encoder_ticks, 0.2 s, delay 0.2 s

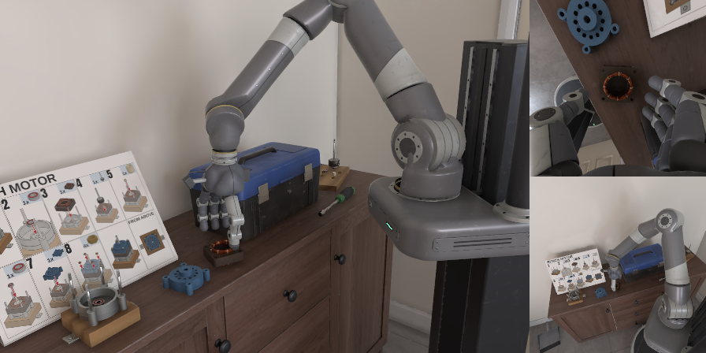R joints 61 33 53 122 -51 47 72, 507 -117 83, 7 2 -100, 38 -92 0, 98, tips 0 -62 176, 30 60 178, 0 59 178, -30 60 178. Torso joints 723. Base. Camera 474 915 555, -7 -95 -31, -100 8 -3
2742,2426,2652,3431,1468,2579,2872,98,0,-62,176,30,60,178,0,59,178,-30,60,178,723,0,0,2048

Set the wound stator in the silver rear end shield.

2735,2433,2643,3431,1463,2571,2876,98,0,-62,176,30,60,178,0,60,178,-30,60,178,723,0,0,2048
